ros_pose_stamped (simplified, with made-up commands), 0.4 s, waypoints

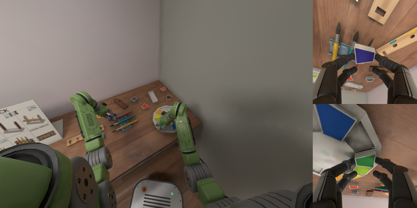R 514 22 46, 19 35 -92, -88 48 0, 43, tips 18 -29 147, 18 31 147, -18 28 146, -18 -28 146. L 506 390 91, 32 -17 -93, 47 88 0, 43, tips 18 29 147, 18 -30 147, -18 -27 146, -18 27 146. Base. Camera 111 11 710, 66 8 -75, 12 -99 0
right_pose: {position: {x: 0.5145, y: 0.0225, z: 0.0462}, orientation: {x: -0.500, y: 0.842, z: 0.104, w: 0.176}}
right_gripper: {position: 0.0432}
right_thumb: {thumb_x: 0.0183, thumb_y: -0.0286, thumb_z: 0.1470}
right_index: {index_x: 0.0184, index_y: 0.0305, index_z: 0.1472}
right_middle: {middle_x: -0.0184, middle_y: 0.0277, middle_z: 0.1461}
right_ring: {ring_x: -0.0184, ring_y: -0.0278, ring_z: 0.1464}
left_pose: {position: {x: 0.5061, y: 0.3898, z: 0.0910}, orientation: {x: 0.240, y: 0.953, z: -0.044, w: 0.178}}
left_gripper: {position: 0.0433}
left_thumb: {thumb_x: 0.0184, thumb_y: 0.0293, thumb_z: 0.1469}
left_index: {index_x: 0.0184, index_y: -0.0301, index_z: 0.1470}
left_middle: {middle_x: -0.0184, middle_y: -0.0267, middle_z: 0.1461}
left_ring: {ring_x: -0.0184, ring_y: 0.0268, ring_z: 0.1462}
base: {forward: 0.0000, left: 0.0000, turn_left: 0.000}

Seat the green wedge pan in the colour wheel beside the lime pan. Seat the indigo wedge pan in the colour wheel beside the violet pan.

right_pose: {position: {x: 0.5138, y: 0.0214, z: 0.0622}, orientation: {x: -0.493, y: 0.838, z: 0.119, w: 0.204}}
right_gripper: {position: 0.0285}
right_thumb: {thumb_x: 0.0184, thumb_y: -0.0270, thumb_z: 0.1463}
right_index: {index_x: 0.0184, index_y: 0.0271, index_z: 0.1467}
right_middle: {middle_x: -0.0184, middle_y: 0.0269, middle_z: 0.1461}
right_ring: {ring_x: -0.0184, ring_y: -0.0270, ring_z: 0.1464}
left_pose: {position: {x: 0.5058, y: 0.3898, z: 0.0913}, orientation: {x: 0.240, y: 0.953, z: -0.044, w: 0.178}}
left_gripper: {position: 0.0281}
left_thumb: {thumb_x: 0.0184, thumb_y: 0.0271, thumb_z: 0.1465}
left_index: {index_x: 0.0184, index_y: -0.0265, index_z: 0.1458}
left_middle: {middle_x: -0.0184, middle_y: -0.0269, middle_z: 0.1461}
left_ring: {ring_x: -0.0184, ring_y: 0.0270, ring_z: 0.1461}
